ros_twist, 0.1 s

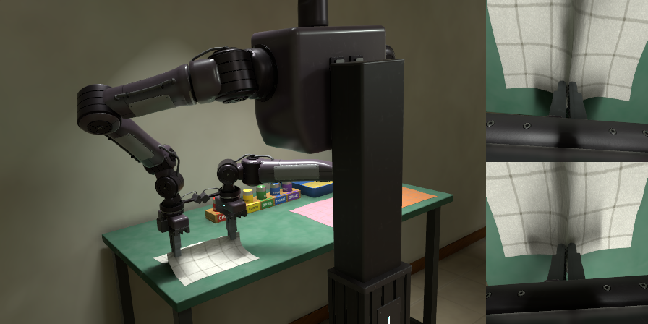R 375 73 869, 3 0 -100, 100 0 3, 2. L 378 264 870, 3 0 -100, -100 0 -3, 2. Base. Camera -750 747 1412, 82 -53 -23, -56 -83 -6

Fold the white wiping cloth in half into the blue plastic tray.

right_twist: {linear: {x: 0.010, y: -0.001, z: 0.118}, angular: {x: 0.00, y: -0.08, z: -0.04}}
right_gripper: {position: 0.000}
left_twist: {linear: {x: 0.007, y: -0.006, z: 0.119}, angular: {x: -0.01, y: -0.08, z: -0.04}}
left_gripper: {position: 0.000}
cmd_vel: {linear: {x: 0.000, y: 0.000}, angular: {z: 0.00}}
